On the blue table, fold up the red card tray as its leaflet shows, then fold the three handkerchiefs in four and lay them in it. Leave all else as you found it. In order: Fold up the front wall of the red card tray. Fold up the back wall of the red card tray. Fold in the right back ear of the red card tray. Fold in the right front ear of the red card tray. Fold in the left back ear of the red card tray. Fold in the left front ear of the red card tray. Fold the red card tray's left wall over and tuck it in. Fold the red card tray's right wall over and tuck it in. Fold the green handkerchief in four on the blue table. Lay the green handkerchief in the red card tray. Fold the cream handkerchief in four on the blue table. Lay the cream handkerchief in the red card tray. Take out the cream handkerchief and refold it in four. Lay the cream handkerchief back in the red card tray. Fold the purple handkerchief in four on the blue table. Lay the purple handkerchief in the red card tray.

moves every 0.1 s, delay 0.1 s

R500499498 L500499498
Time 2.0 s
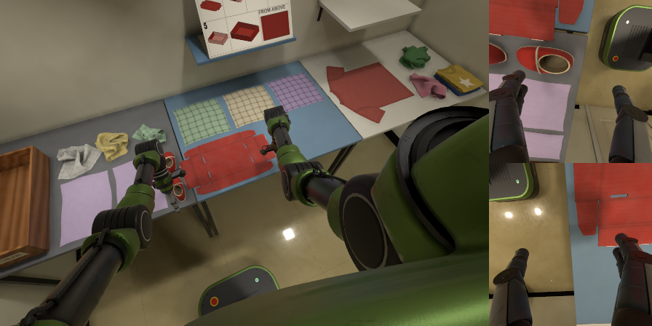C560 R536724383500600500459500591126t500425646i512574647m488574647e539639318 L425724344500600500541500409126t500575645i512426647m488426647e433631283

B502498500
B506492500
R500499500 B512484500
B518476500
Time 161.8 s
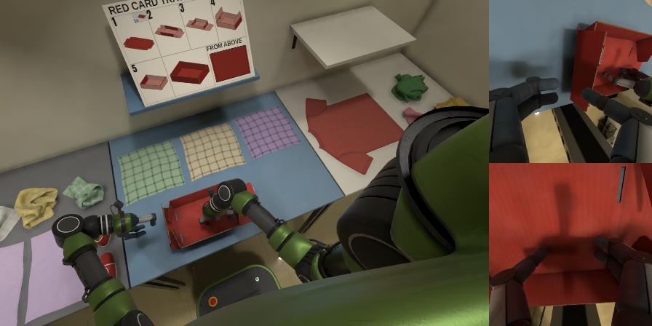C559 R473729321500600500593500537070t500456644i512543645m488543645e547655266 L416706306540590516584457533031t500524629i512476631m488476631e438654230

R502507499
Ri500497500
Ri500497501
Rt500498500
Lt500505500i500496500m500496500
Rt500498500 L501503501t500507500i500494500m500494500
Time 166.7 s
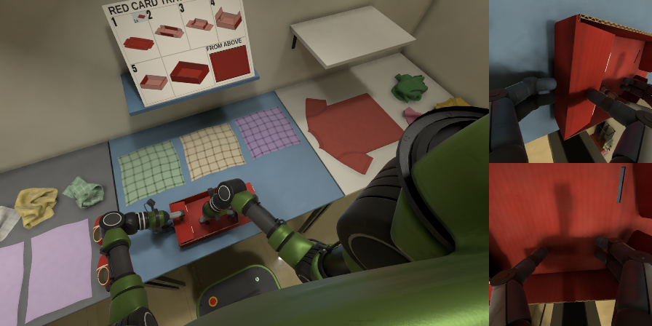C559 R473729321500600501593500537070t500456645i512543645m488543645e547655266 L434725315542589516583455532041t500531628i512473630m488473630e439654231

Ri500499500
hold
hold
hold
hold
hold
hold
hold
hold
Ri500500501
Ri500500501
Ri500501500
Ri500501500
hold
Rt500498500
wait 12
Rt500499500
hold
hold
hold
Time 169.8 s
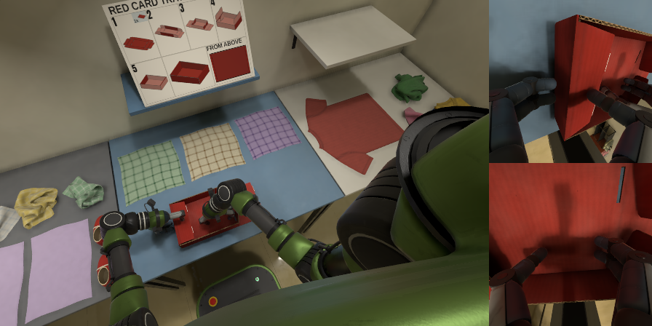C559 R473729321500600501593500537070t500456644i512543645m488543645e547655266 L435725315541590517583455533041t500531628i512473630m488473630e439654231

hold
hold
hold
hold
hold
Rm500502501
hold
hold
hold
hold
hold
Ri500501501
Rt500499501
hold
hold
Rt500498501
hold
hold
Rt500498500
hold
hold
hold
Rt500498500
hold
hold
hold
hold
Rt500498500
hold
Ri500501500
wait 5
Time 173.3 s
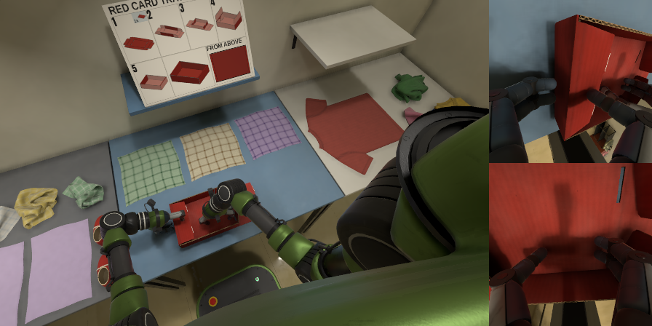C559 R473729321500600501593499537070t500456644i512543645m488543645e547655266 L435725315541590517583455533041t500531628i512473630m488473630e439654231

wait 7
Ri500501501
hold
hold
hold
L499503499499500502500
L497504499498500504500
L496504498498500506500
L495505498497500507500
L496505498497500508500
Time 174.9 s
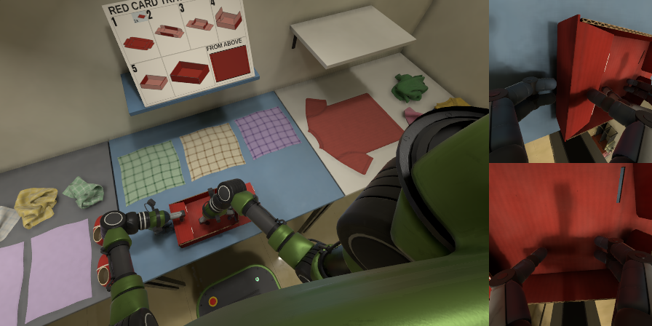C559 R473729321500600501593499537070t500456644i512543645m488543645e547655266 L434725315539591515585458533041t500531629i512473630m488473630e440654231

Rt500499501 L497506499496500509500
L499508499495500510500
L500509500495500511500
Rt500499500i500502500 L499501501500500499500
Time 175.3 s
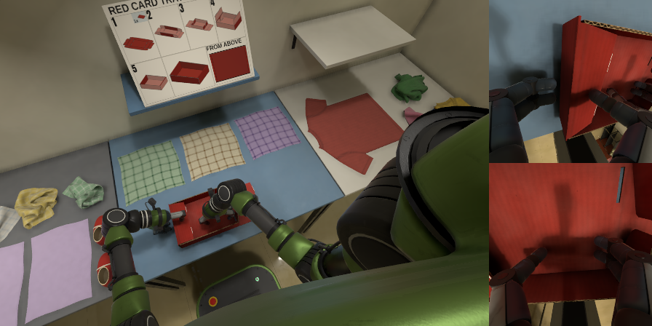C559 R473729321500600501593500537070t500456644i512543645m488543645e547655266 L433725315531594512588467534043t500533628i512473630m488473630e440655230

hold
hold
hold
hold
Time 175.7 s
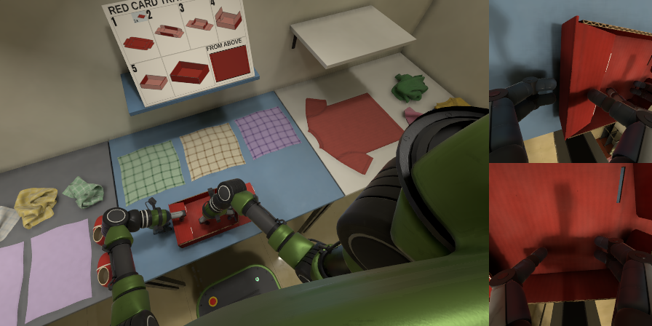C559 R473729321500600500593500537070t500456644i512543645m488543645e547655266 L433725315532594513588465534042t500532629i512473630m488473630e441655230

hold
hold
hold
hold
hold
Ri500501501
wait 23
L498501500t500497500
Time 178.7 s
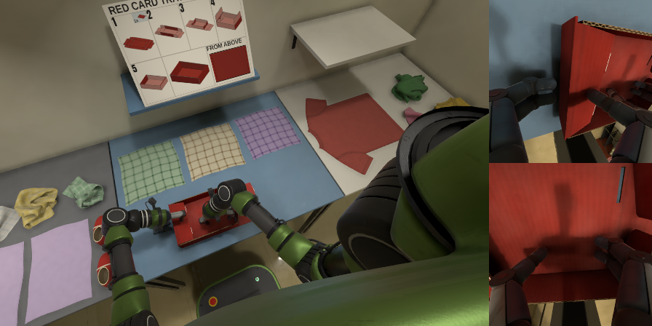C559 R473729321500600501593500537070t500456644i512543645m488543645e547655266 L433725315532594513588465534041t500531629i512473630m488473630e440655230

L498500500t500498500i500499500m500499500
L496499499t500499501i500497501m500498501
L494498498m500497501
L493498498m500498501
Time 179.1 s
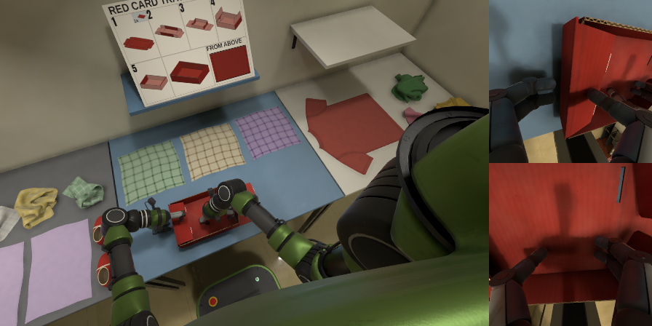C559 R473729321500600501593500537070t500456644i512543645m488543645e547655266 L432724314532594513588466534044t500532630i512471631m488472630e440655230

L493499497i500499500
L494500498
L495501498t500497500
L496501499t500496499
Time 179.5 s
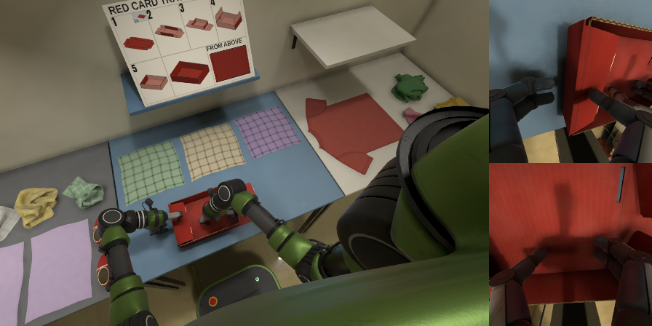C559 R473729321500600501593500537070t500456644i512543645m488543645e547655266 L430724314532594513588466534045t500533630i512470631m488471631e440655230

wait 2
Lt500495499
Ri500502500
Lt500494499
L501502500499500502500t500494498
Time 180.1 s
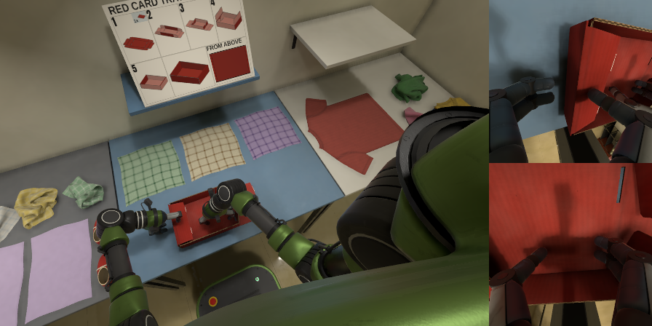C559 R473729321500600501593500537070t500456644i512543645m488543645e547655266 L430723313532594513588466534045t500532630i512470631m488471631e440655230

L503503501
L505504502499499503500t500494498
Ri500502501 L505505502499499504500
L506505502498499504500t500497500
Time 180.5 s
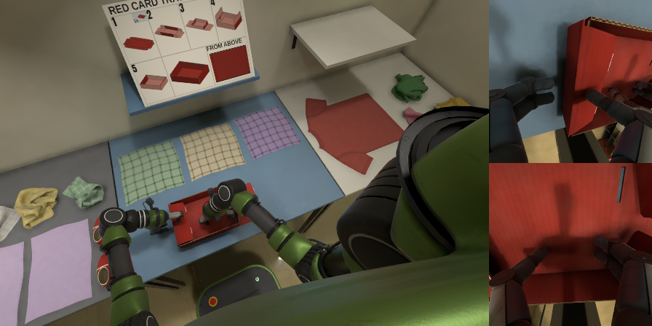C559 R473729321500600500593500537070t500456644i512543645m488543645e547655266 L431724314530595512588468534041t500529628i512470631m488471631e441655230

L506505502498499504500
L506506502497499506500t500501502
Rm500501501 L505507501497500508500
L504507501496500509500t500502503
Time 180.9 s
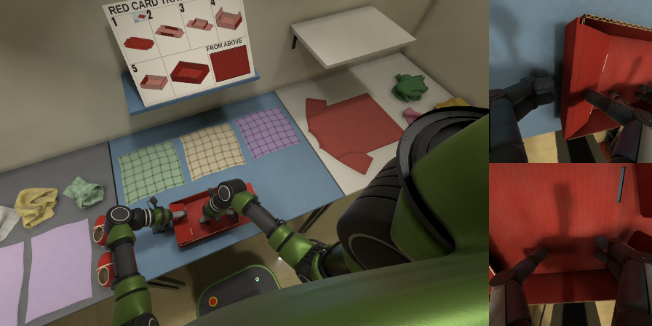C559 R473729321500600501593500537070t500456644i512543645m488543645e547655266 L433725315523597510590475536040t500527628i512470631m488471631e442655229

L503507500496500510500t500502502
L501507500496500510500t500502502
L500506500496500510500t500502501
L498505500497500509500
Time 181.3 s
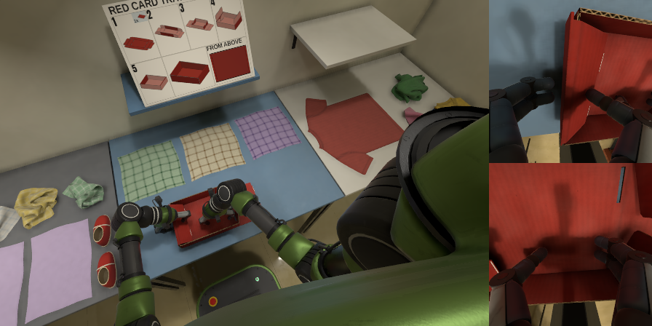C559 R473729321500600501593499537070t500456644i512543645m488543645e547655266 L434727315512599505592486537042t500530630i512470631m488471631e442655228

L498504500497500507500
Rt500498501 L498504499498500506500t500501500
L499504499498500504500
hold
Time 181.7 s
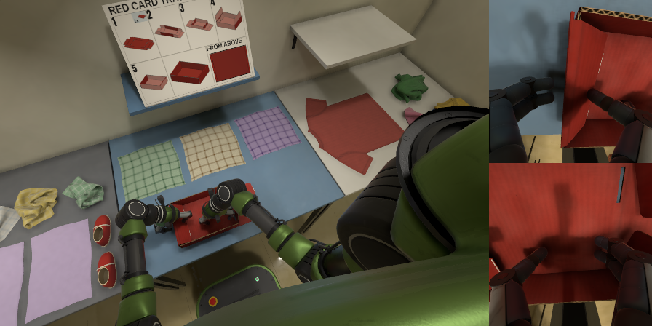C559 R473729321500600501593500537070t500456644i512543645m488543645e547655266 L433728315506600503593493537044t500531630i512470631m488471631e443655228

L499502500
Rt500498500
hold
Lt500499501
L499502500500500501500t500500501i500505500m500505500
Lt500499500
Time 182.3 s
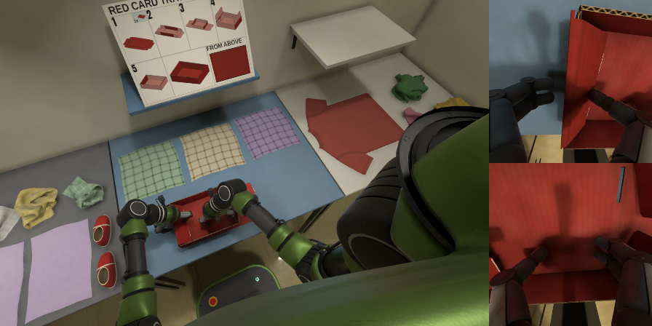C559 R473729321500600501593500537070t500456644i512543645m488543645e547655266 L433728315505600502593495537044t500532630i512470631m488471631e443655228

L499503500499500502500t500500499i500505500m500505500
Ri500502500 L499504500i500505500m500505500
L499504500499500502500i500505500m500505500
L499505499499500502500t500501501i500505500m500505500
